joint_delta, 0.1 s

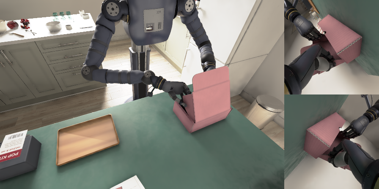R joints 32 37 -60 111 -17 -26 -30, 579 -43 970, 100 0 -9, -1 99 -12, 0, tips 12 36 124, 21 50 125, 4 50 123, -12 47 122, -28 49 109. L joints 12 39 -33 117 14 -24 -66, 577 145 978, 99 10 -12, -8 99 12, 0, tips 16 -40 125, 21 -53 126, 4 -52 125, -12 -50 122, -27 -49 109. Torso joints 735. Base. Camera 877 -373 1419, -67 26 -70, 37 93 0

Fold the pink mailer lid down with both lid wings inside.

R493500500496493504500501t505516494i500494497m500500500r500498499l500500500 L464486509489466539493500t500484494i499508496m500504498r500502499l500500500
